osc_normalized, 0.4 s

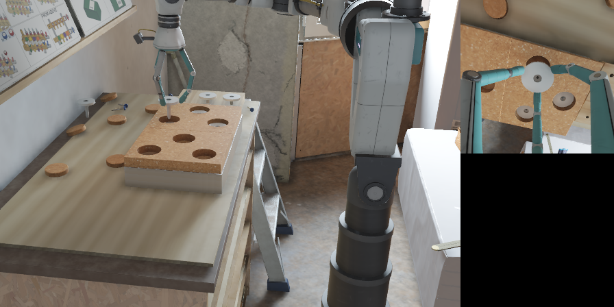R 534 -344 149, 2 4 -100, -27 -96 -4, 50, tips 0 -31 199, 28 16 199, -28 16 199. Base. Camera 167 1117 690, 12 -90 -43, -99 -14 1

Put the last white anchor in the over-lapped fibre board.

[-0.003, 0.004, -0.213, 0.000, 0.000, 0.000, 0.59, 0.000, -0.007, -0.002, 0.010, 0.010, 0.002, -0.010, 0.010, 0.004, 0.000, 0.000, 0.000]
